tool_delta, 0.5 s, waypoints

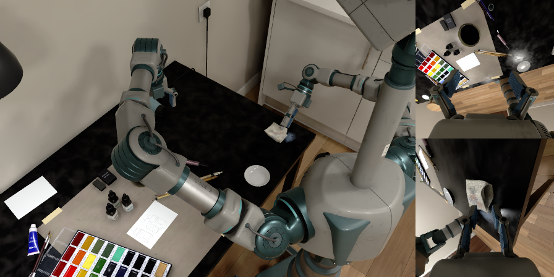R 321 1162 1045, -44 70 -56, 44 71 54, 31. L -151 842 807, 0 100 0, 88 0 47, 96. Camera 1197, 0 77 64, 100 0 0

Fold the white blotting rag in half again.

R500494512501500500486 L500500500500500500500
